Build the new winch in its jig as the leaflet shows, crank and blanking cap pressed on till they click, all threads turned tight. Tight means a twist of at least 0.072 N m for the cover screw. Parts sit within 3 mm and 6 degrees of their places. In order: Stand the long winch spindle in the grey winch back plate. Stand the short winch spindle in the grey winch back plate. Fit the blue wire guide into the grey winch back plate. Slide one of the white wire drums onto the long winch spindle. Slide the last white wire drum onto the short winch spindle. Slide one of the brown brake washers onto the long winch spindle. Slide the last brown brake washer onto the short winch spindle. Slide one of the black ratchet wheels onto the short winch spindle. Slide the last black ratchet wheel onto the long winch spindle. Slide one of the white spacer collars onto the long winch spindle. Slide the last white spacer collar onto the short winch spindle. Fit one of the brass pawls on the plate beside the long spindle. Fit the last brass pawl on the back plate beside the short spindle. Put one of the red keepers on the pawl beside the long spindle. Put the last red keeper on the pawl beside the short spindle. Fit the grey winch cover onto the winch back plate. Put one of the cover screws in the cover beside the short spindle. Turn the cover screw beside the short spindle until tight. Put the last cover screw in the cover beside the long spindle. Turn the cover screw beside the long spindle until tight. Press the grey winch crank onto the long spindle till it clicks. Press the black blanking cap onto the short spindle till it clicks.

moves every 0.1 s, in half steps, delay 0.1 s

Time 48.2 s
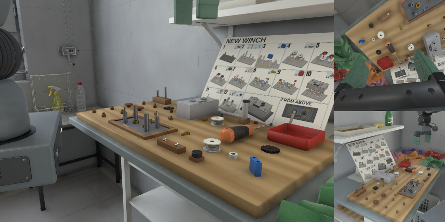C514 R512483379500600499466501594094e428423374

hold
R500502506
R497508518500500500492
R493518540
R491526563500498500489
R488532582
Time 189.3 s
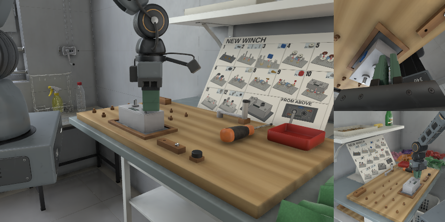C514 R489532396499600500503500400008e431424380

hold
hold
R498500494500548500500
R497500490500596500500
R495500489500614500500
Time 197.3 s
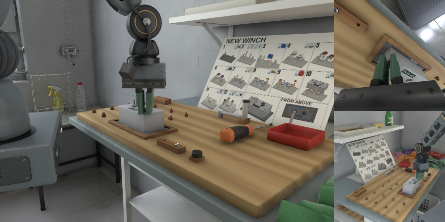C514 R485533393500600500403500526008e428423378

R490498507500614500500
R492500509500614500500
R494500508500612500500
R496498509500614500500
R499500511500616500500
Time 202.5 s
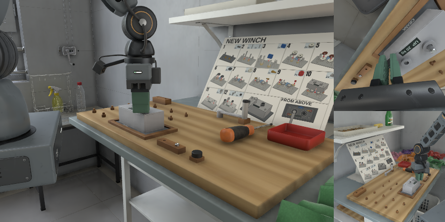C514 R483533397500600499516501599008e427422379

R501500502
hold
R500500500502500499500
hold
R499500498500492500500
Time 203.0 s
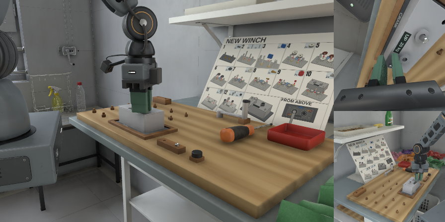C514 R483533397500600500527500596014e427422379

R500500494500452500500
R500500492500410500500
R501500489500390500500
R503500489500386500500
R505500490500386500500
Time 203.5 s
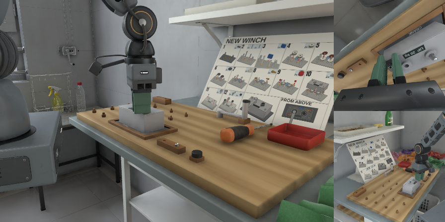C514 R484533395500600500452500587014e427422378

R508500491499386498500
R510500493499386498500
R511500495498386501500
R512500499498386501500
R511500501500386500500
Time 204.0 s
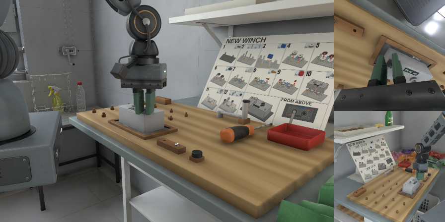C514 R486533393500600500400500499014e429423379

R511498503502386499500
R510500505500388500500
R509500508499388498500
R507500509500384500500
R505500509500386500500
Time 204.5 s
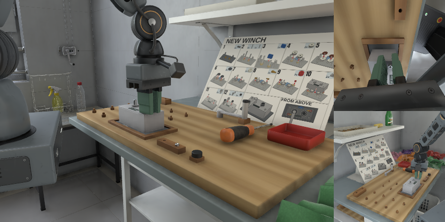C514 R489533395500600500454500411014e431424379

R503500510500396500486
R502500508500434500500
R501500502500476500500
R500500500
hold
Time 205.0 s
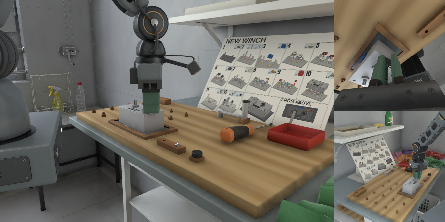C514 R489533396500600499503499400008e432424380

hold
R500500500500508500500
R498500494500548500500
R497500490500590500500
R495500489500610500500
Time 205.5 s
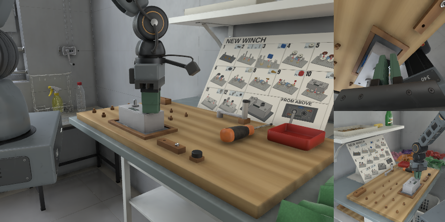C514 R489533395500600500468500405008e431424379

R493500490500614500500
R491500492500612500500
R490500495500614500500
R489500497500614500500
R489500499500614500500
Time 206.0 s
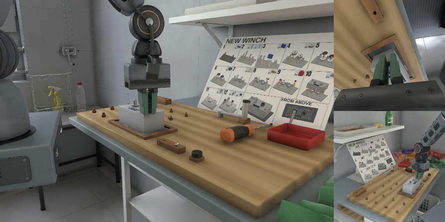C514 R487533393500600500401500484008e429423379

R488500501500612500500
R489500505500612500500
R491500507500612500500
R492500509500614500500
R495500510500614500500
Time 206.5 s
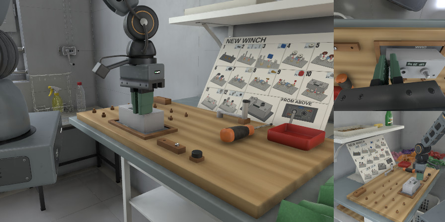C514 R484533394500600499438501579008e427422379

R495500510500614500500
R497500511502614499500
R501500510502604499510
R500500506501566502506
R501500502501522502500
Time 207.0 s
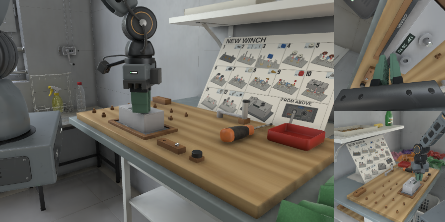C514 R483533397500600499525501597008e427423379

hold
hold
hold
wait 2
R499500496500454500500
R500500492500406500500
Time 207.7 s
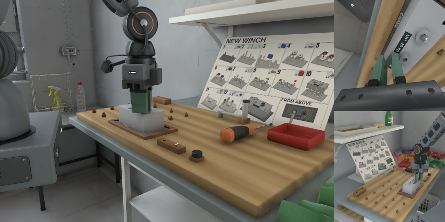C514 R483533397500600500522500598014e427423379

R503498489502388499500
R505498488502386499500
R505500490499386498500
R508500491499386498500
R509500493500388500500
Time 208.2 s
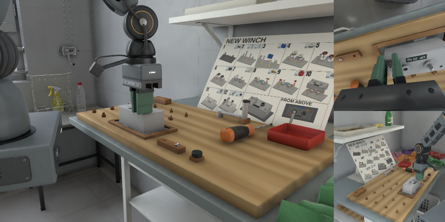C514 R484533394500600500426500567014e428423378

R511500495498388501500
R512500499500386500500
R511500501500386500500
R511500503499386498500
R510500505499386498500
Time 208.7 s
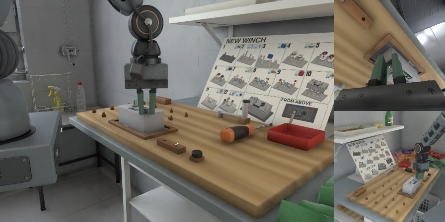C514 R487533393500600500406500467014e430423379

R509500508500386500500
R507500509500386500500
R505500509500386500500
R503500510500394500486
R502500506500434500500
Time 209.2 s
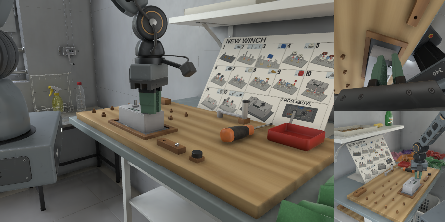C514 R489533396500600500483500401014e432424380

R501500502
hold
R500500500500500500500
hold
R500500500500508500500
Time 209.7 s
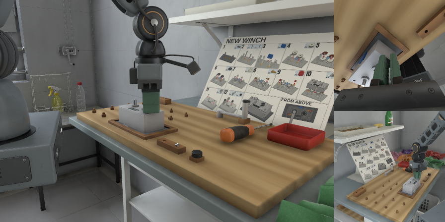C514 R489533396500600500502500400007e432424380

R499500496500548500500
R497500490500590500500
R495500489500610500500
R493500490500612500500
R491500492500612500500
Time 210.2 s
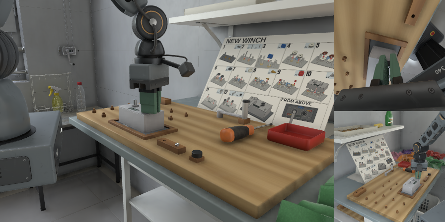C514 R489533394500600500440500420007e431423379

R490500495500614500500
R489500497501612502500
R489500499501614502500
R488500501500614500500
R489500505500614500500
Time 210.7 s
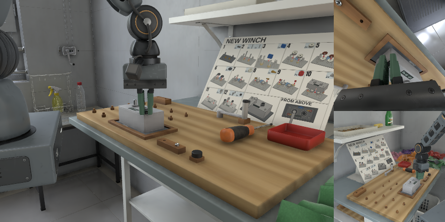C514 R486533393500600500401500515007e428423378

R491500507501614502500
R492500509501614502500
R495500510500614500500
R495500512500614500500
R499500511500614500500
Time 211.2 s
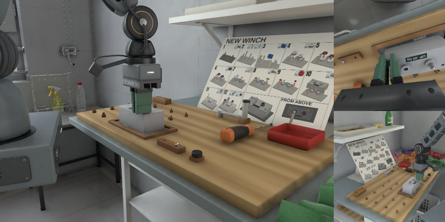C514 R483533395500600499466501594007e427422379

R501500510502606499510
R500500506502566499507
R501500502
hold
R500500500500500500500
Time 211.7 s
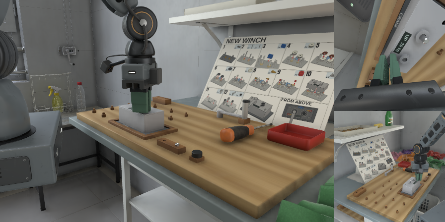C514 R483533397500600500527500596012e427422379

hold
R500500500500492500500
R498500494500452500500
R499500490500410500500
R503500489500390500500
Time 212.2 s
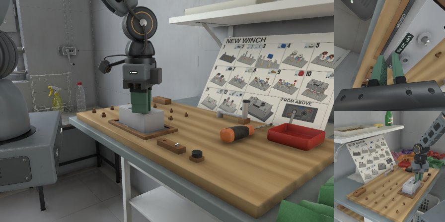C514 R483533396500600500503500600014e427422379

R505500488500386500500
R505500490500386500500
R508500491500386500500
R510500493500386500500
R509500495500388500500
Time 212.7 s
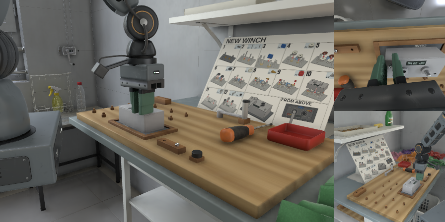C514 R485533394500600500414500551014e428423378

R510500499499386498500
R513500501499384498500
R511500503500386500500
R510500505500386500500
R509500508500388500500
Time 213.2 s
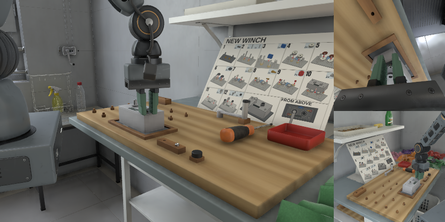C514 R488533394500600500415500448014e431423379

R507500509500388500500
R505500511500386500500
R503500510500394500486
R502500506500434500500
R501500502502476499500
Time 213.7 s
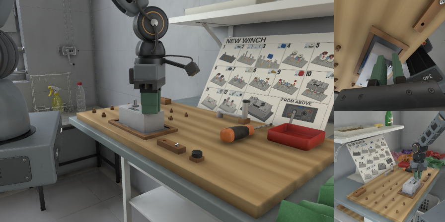C514 R489533396500600499498499400014e432424380

hold
hold
hold
R499500498500508500500
R498500494500548500500
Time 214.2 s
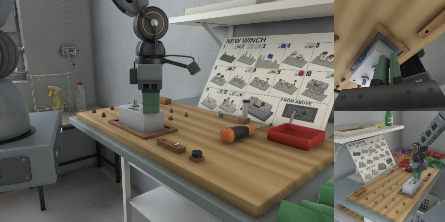C514 R489533396500600500502500400008e432424380

R497500490500590500500
R495500489500610500500
R493500490500614500500
R491500492500614500500
R490500495501614502500
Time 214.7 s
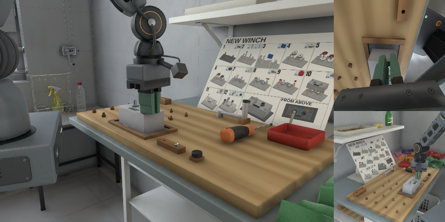C514 R488533394501600500424501435008e430423379

R489500497501614502500
R489500499499612502500
R488500501499614502500
R489500505500614500500
R491500507500614500500
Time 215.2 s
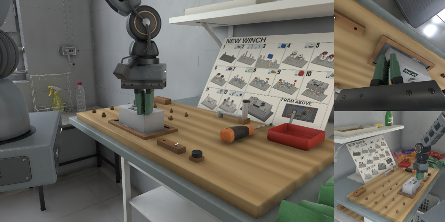C514 R485533393500600500407500536008e428423378

R492500509500612500500
R495500510500614500500
R495500510502614499500
R497500511502612499500
R499500511501606502510
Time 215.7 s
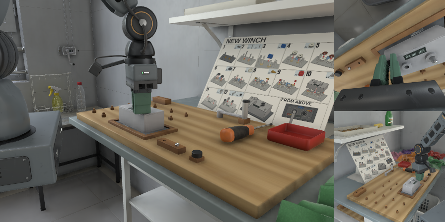C514 R483533396501600500487501599008e427422379

R500500508501566502506
R501500502502524499500
hold
R500500500
hold
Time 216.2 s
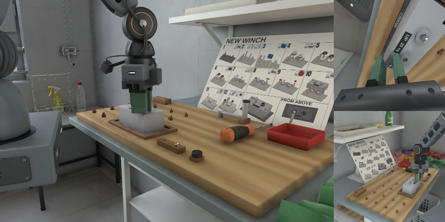C514 R483533397500600500527500596014e427423379

hold
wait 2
R499500496500452500500
R499500490500404500500
R502500487500388500500
R505500488500386500500
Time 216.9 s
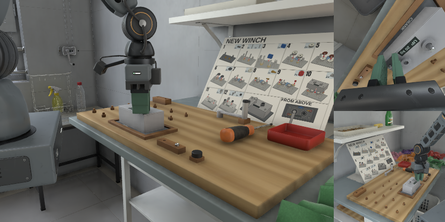C514 R483533396500600500482500598014e427422379

R506500492498386501500
R508500491499386498500
R509500493500384500500
R509500495500386500500
R512500499500386500500
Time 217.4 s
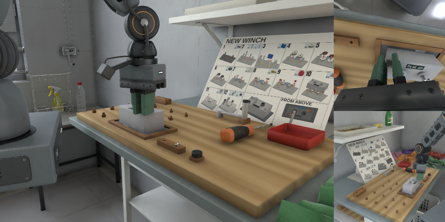C514 R485533393500600500405500531014e429423378

R513500501499386498500
R511500503499388498500
R510500505500388500500
R509500508500388500500
R507500509500386500500
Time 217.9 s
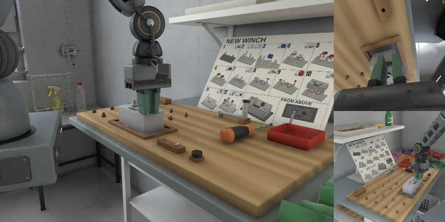C514 R488533394500600500428500431014e431424379

R505498509500386500500
R503500510500394500486
R502500506500434500500
R501500502500476500500
hold
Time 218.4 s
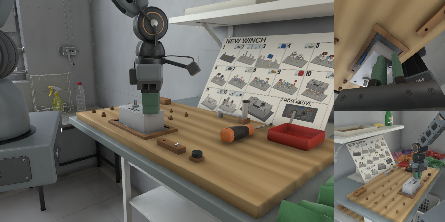C514 R489533396500600499502499400014e432424380

hold
hold
R500500500500508500500
R499500496500548500500
R497500490500590500500
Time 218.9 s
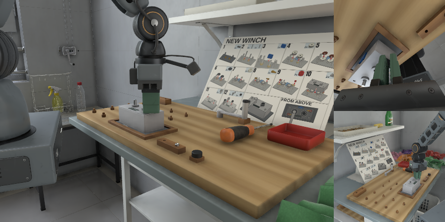C514 R489533396500600499496499400007e432424380

R495500489500610500500
R493500491500614500500
R491500492500614500500
R490500495500612500500
R489500497500612500500
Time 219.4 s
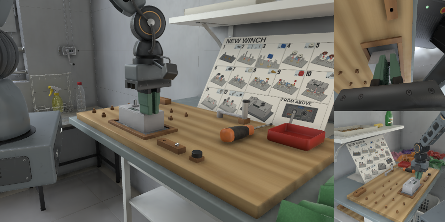C514 R488533394500600500412500453007e430423379

R489500499501612502500
R488500501501614502500
R489500505500612500500
R491500507500614500500
R492500509501614502500
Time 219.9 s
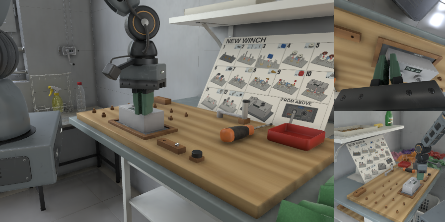C514 R484533394501600500416501554007e428423379

R495500510501616502500
R496500509500612500500
R499500511500614500500
R501500510502606499510
R500500506502566499507
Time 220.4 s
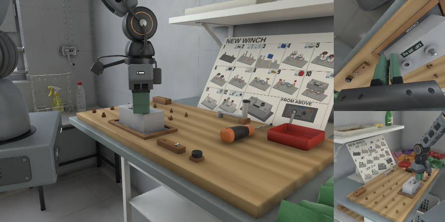C514 R483533397500600499508501600007e427423379

R501500502
R500500500500504500500
hold
hold
R500500500500492500500
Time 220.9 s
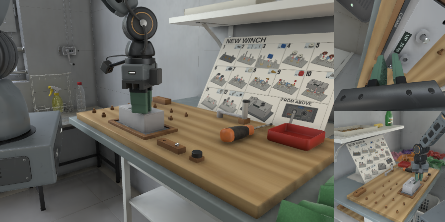C514 R483533397500600500527500596014e427423379

R499500496500452500500
R499500490500408500500
R502500487500388500500
R505500488500386500500
R506500492500386500500
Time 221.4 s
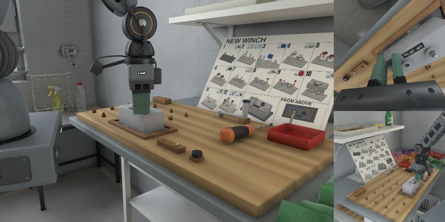C514 R484533395500600500461500592014e427422379

R508500491500386500500
R510500493500388500500
R511500495500388500500
R510500499500386500500
R511500501499386498500
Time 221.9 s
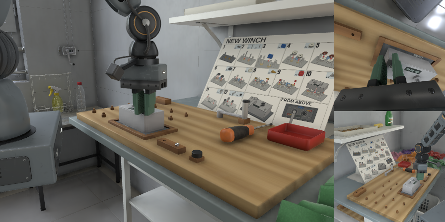C514 R486533393500600500400500510014e429423379

R511500503499386498500
R510500505500386500500
R509500508500388500500
R507500509500386500500
R505500509500386500500
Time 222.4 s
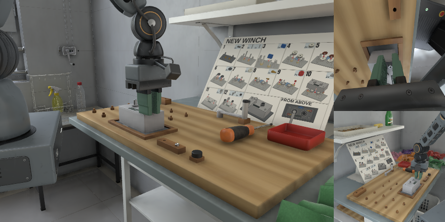C514 R489533395500600500444500417014e431424379

R503500510500394500486
R502500506500436500500
R501500502502478499500
hold
R500500500500500500500
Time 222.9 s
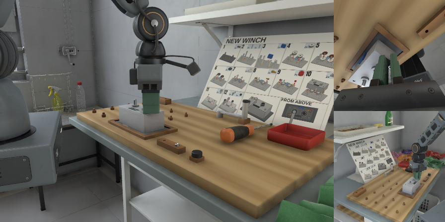C514 R489533396500600500503500400008e432424380

hold
R500500500500508500500
R498500494500548500500
R497500490500590500500
R495500489500610500500
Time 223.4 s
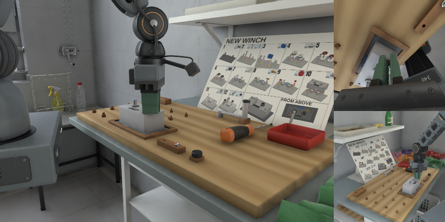C514 R489533395500600500468500405008e432424379

R493500490500612500500
R491500492500614500500
R490500495500614500500
R489500497501614502500
R489500499501614502500
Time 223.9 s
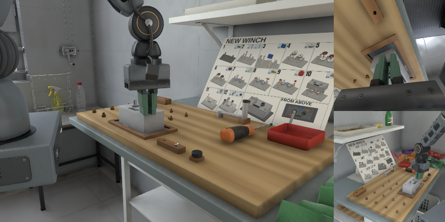C514 R487533393500600500402500483008e430423379

R488500501501614502500
R488500503500612500500
R491500507501614502500
R492500509501614502500
R495500510500612500500
